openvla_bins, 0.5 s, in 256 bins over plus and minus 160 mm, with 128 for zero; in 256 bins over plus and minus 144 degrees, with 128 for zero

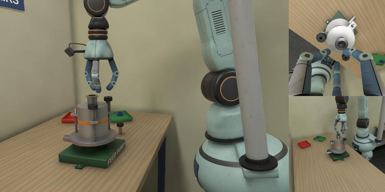R -143 -29 727, 1 98 21, 4 -21 98, 38, tips 0 -27 146, 24 13 146, -24 14 146. Base. Camera 356, 0 -98 -20

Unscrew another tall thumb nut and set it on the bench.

119 136 90 128 170 137 69 128 128 128 128 128 128 128 128 128 128 128 128
